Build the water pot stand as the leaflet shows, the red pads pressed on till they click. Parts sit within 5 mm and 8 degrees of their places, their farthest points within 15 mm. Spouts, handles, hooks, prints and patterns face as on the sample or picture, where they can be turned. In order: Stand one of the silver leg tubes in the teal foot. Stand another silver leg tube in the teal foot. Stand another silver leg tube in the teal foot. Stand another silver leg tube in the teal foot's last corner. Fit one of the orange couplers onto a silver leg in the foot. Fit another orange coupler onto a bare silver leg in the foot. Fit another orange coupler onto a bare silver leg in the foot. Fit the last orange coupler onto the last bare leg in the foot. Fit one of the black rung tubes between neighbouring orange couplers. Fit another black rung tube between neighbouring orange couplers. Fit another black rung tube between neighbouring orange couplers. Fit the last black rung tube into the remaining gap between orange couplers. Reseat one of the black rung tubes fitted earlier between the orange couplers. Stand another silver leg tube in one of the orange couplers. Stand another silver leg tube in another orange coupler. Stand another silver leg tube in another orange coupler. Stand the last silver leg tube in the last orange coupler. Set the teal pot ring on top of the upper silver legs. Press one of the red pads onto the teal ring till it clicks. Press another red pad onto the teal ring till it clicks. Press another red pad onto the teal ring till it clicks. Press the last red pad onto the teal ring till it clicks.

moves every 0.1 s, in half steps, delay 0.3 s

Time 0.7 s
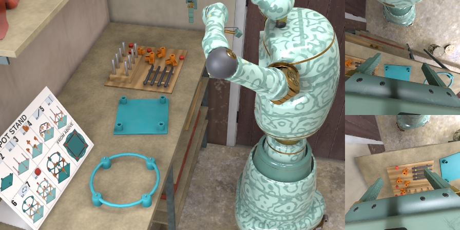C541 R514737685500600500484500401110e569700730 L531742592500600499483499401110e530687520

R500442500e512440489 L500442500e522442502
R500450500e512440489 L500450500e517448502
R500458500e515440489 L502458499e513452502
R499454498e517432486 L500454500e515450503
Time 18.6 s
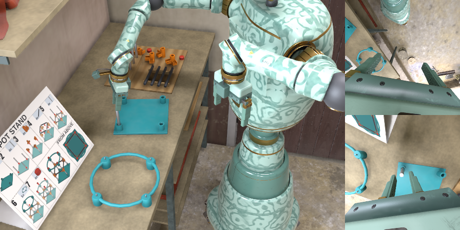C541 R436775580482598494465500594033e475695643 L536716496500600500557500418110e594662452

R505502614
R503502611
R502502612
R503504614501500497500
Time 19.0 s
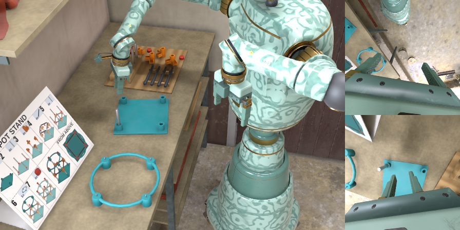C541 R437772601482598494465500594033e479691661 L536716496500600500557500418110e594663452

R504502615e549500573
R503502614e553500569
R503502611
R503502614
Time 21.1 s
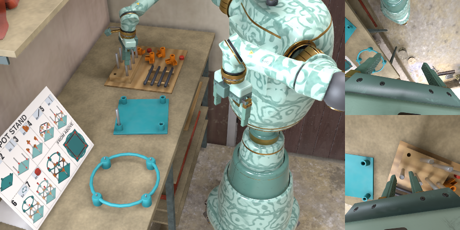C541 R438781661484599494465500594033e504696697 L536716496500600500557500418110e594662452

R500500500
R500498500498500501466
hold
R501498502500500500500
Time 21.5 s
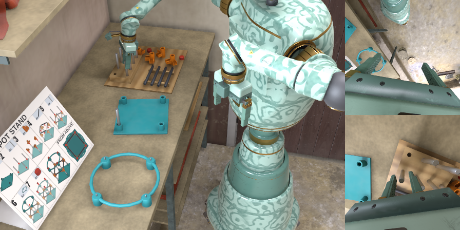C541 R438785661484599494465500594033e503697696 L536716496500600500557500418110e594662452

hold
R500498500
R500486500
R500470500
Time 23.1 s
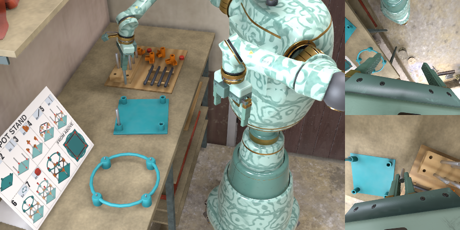C541 R439773636484598494465500594011e496694690 L536716496500600500557499418110e594662452

R501500481e490496487
hold
R501498497
R500498500
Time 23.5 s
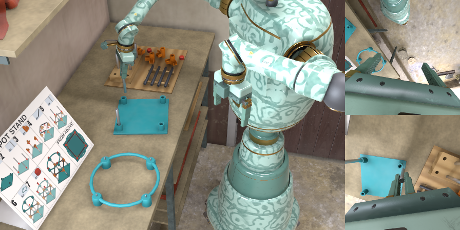C541 R439774625483598494465500594011e490694682 L536716496500600500557500418110e594662452

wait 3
R496506493
R491514484
R490520483501500502500
R493522488
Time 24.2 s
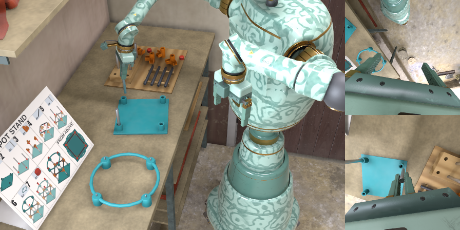C541 R439774624484598494465500594011e489693681 L536716496500600500557500418110e594662452

R497518495
R500514500
R500514500
R500520500
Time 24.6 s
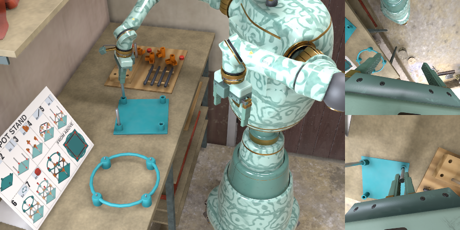C541 R437778621483598494465499594011e487695678 L536716496500600500557500418110e594662452

R500526500
R501530502
R501532502
R501532502
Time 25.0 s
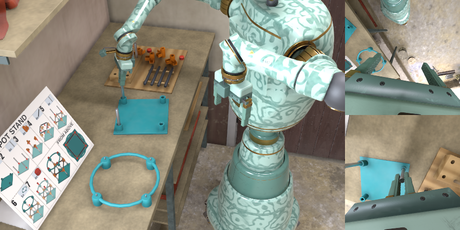C541 R437781621482598494465499594011e486696677 L537716496500600500557500418110e594662452

R501532502
R500528500
R501524502
hold
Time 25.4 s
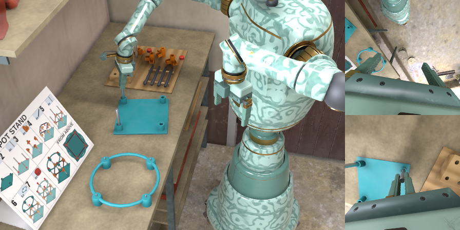C541 R437785621482598494465499594011e486698676 L537716496500600500557500418110e594662452

R501518502
hold
R501516502
R503508501
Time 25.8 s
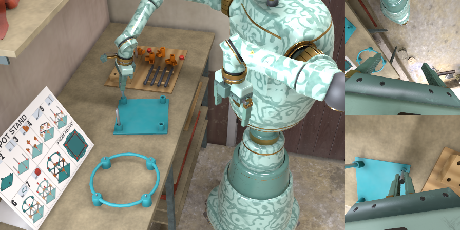C541 R437787621482598494465499594012e485699676 L537716496500600500557500418110e594662452

R504500502
R504498502
R503498501501500497523
hold
hold
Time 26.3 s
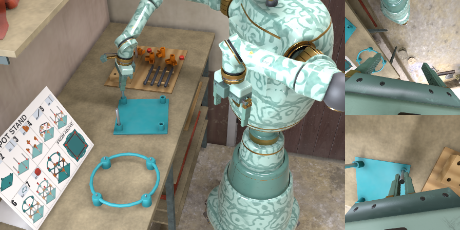C541 R437787621482598494465499594011e486699676 L536716496500600500557500418110e594662452

hold
R500496500
R501484502
R501468502
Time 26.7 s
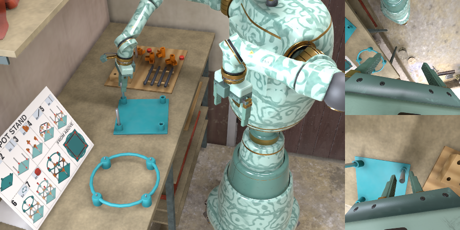C541 R437787621483598494465499594034e485699676 L536716496500600500557500418110e594662452

R501454502500502500500
R503446505500504500500
R504448528500512496500
R506456554501520493500
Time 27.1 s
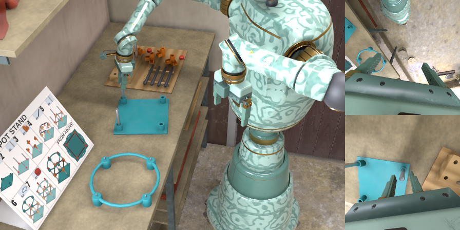C541 R437782621483598494465499594034e486698677 L536716496500600500557500418110e594662452

R507476581501526490500
R508494599501528490500
R508502606501528490500
R509504608501528490500
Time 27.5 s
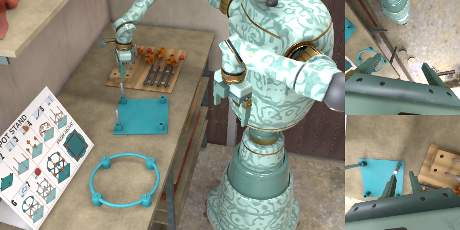C541 R438772629485599496475500597034e490694682 L536716496500600500557500418110e594662452

R510504607500528488500
R509504605501528490500
R508504599501526490500
R508504587502522492500
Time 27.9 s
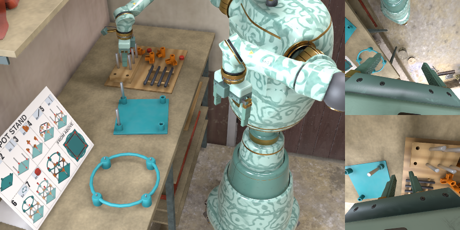C541 R440773651492600499495501600034e498694692 L536716496500600500557500418110e594662452

R505506562501516495500
R503508537501512497500
R501508518501506497500
hold
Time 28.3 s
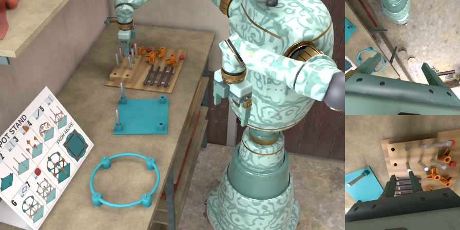C541 R441774670499600500513500599034e505696698 L536716496500600500557500418110e594662452

R501500502
hold
hold
hold
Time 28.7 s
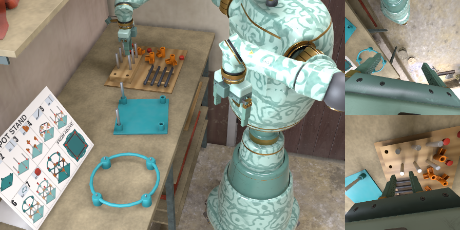C541 R441775674500600500517500599034e506696698 L536716496500600500557500418110e594662452

R501514497
R501528497500502500500e493496495
R502538499
R499536498
R502536499
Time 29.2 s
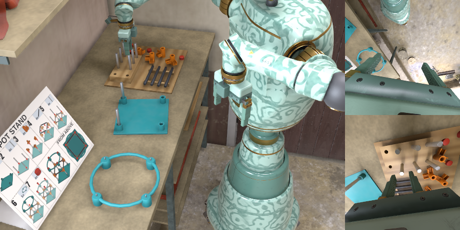C541 R442776674500600500517500599034e506697698 L536716496500600500557500418110e594662452

R502528499
R500516500
hold
R501500502
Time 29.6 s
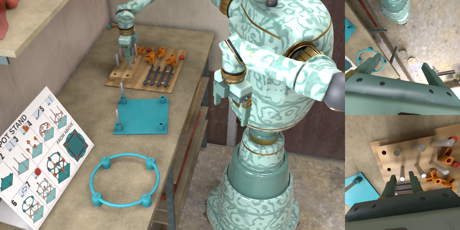C541 R442784673500600500517500598034e503697696 L536716496500600500557500418110e594663452

R503500501500500500465
hold
hold
hold
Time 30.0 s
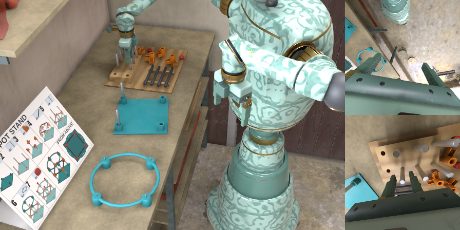C541 R442786673500600500517500598034e502698696 L536716496500600500557500418110e594663452

R500496500
R500482500
R500466500
R502450499
R504444495
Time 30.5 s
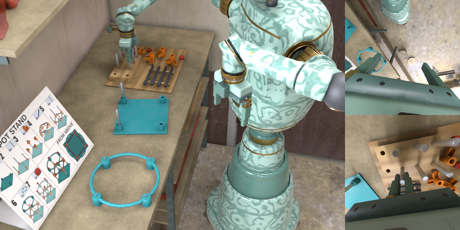C541 R442786673500600500517500598011e503698696 L536716496500600500557500418110e594663452

R512448472
R524458445
R536476417
R542494405
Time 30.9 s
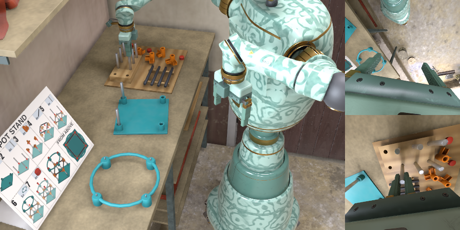C541 R442777673500600500517500598011e505696698 L536716496500600500557500418110e594663452

R545502398
R545504398
R546504395e464490470
R546506395e456486459
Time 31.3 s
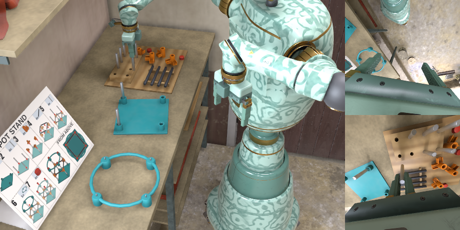C541 R448771658500600501517499598011e505695698 L536716496500600500557500418110e594663452

R544504396e456494456
R544504399e455498450
R546504395
R545504398
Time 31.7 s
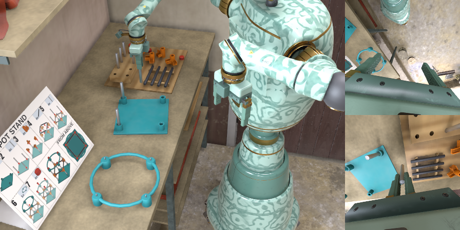C541 R457772636500600500517500598011e498693691 L536716496500600500557499418110e594662452

R545504398
R544502396
R544504396e455502408
R544504399e461504407
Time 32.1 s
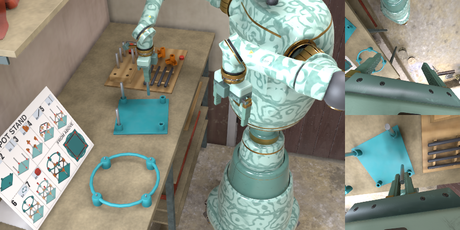C541 R467773615500600500517500598011e488693679 L536716496500600500557499418110e594662452

R540502406
R538500414
R531502437500500500500
R518500460
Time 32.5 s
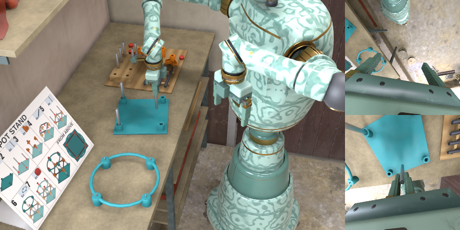C541 R476775593500600500517500598011e479694661 L536716496500600500557499418110e594663452

R510500481
R504500491
hold
R500500500
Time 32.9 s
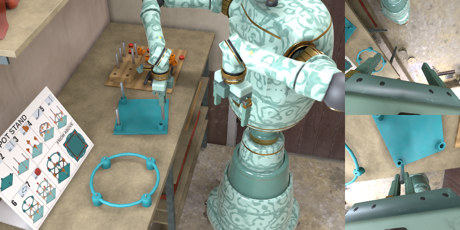C541 R482775579500600500518500598011e475696647 L536716496500600500557500418110e594662452

hold
hold
hold
R491506500500498500500
R483514498
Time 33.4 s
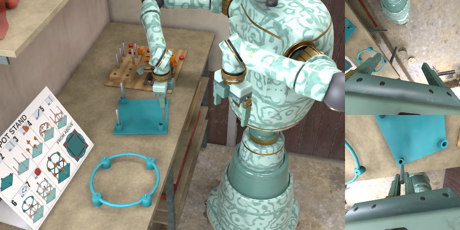C541 R482775578500600500517500598011e475697646 L536716496500600500557500418110e594662452

R486520499
R492518498
R497516499
R500514500
R500516500
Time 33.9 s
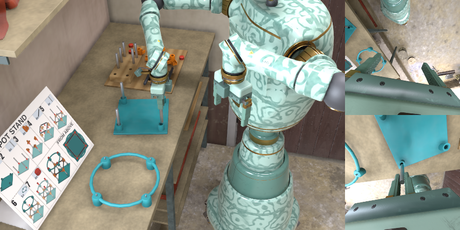C541 R480778578500600500517500599011e475698646 L536716496500600500557500418110e594662452

R500518500
R500524500
R500530500
R500532500
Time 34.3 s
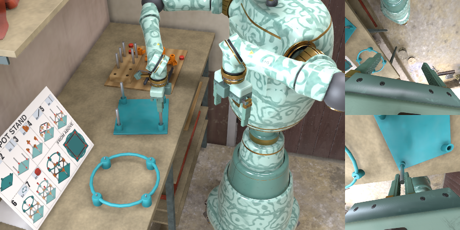C541 R479781577500600500517500599011e475700645 L536716496500600500557500418110e594662452

R501530502
R501528502
R501526502
hold
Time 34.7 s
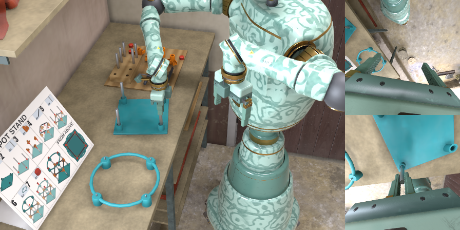C541 R479785577500600500517500599011e475702644 L537716496500600500557500418110e594662452

hold
R500512500
hold
hold
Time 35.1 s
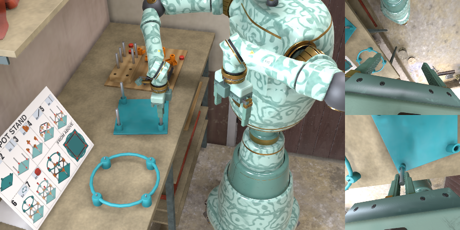C541 R479788577500600500516500599012e475704644 L537716496500600500557500418110e594662452

R500506500
R500500500
R500498500
R500498500500500500522
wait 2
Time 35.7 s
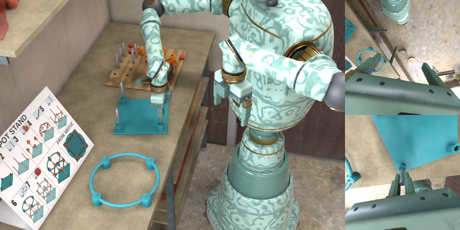C541 R479788577500600500517500599011e475704644 L536716496500600500557500418110e594662452

hold
R501496502
R501482502
R501464502
R500448500
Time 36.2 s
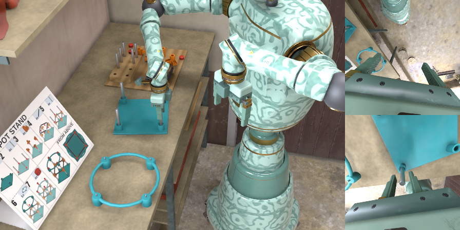C541 R479788577500600500517500599033e475704644 L536716496500600500557500418110e594662452

R499442507
R489446534
R477456564
R466476591e522472587
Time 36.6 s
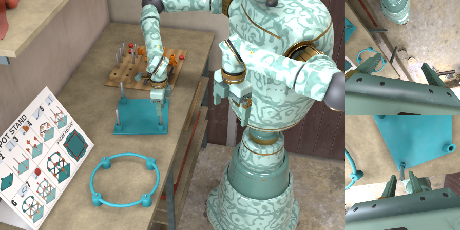C541 R479781577500600500517500599033e475700645 L536716496500600500557500418110e594662452

R460494603
R459500609
R459502609
R459502609
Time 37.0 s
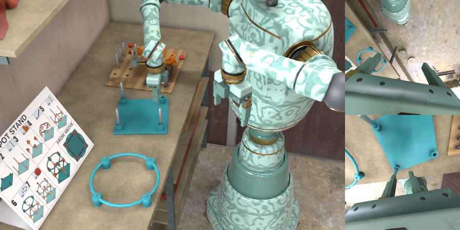C541 R475772589500600500517500599033e478694658 L536716496500600500557500418110e594662452

R459502609
R458500607
R459502609
R459500609500500500500
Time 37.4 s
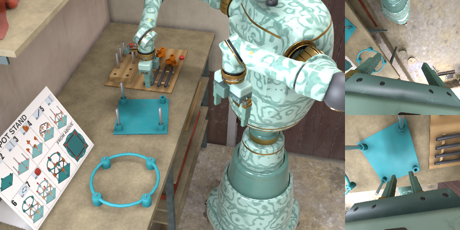C541 R466772612500600500517500599033e486693677 L536716496500600500557500418110e594662452

R458500607
R459502609
R459502606
R458500607
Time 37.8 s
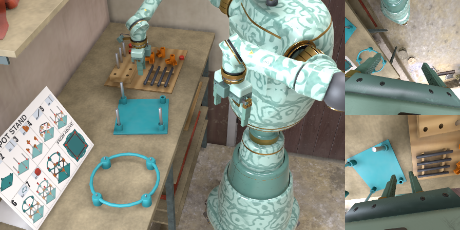C541 R458773634500600500517500599033e497694691 L536716496500600500557500418110e594662452

R458500607
R457502610
R459502609
R458500607
